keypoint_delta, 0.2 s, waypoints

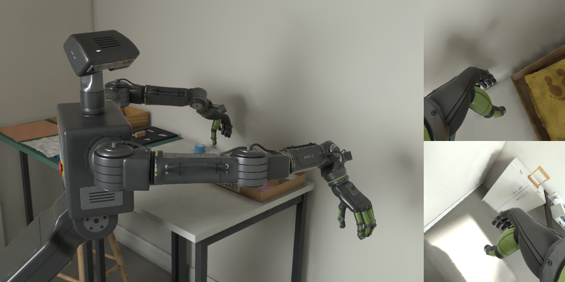R 409 690 1343, -1 100 3, 75 3 -66, 54, tips 15 13 124, 21 81 125, 4 81 125, -13 82 122, -28 84 109. L 49 645 2012, 7 99 12, -65 13 -75, 66, tips 15 -6 124, 21 -87 125, 4 -88 125, -12 -88 122, -28 -90 109. Base. Camera 753, 1 31 95, 100 -2 0

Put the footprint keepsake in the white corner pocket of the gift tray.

R500501499503500497497499504t500500500i500500500m500500500r500500500l500500500 L479500518500502500504498508t500501500i500501500m500500500r500500500l500500500 B500500499
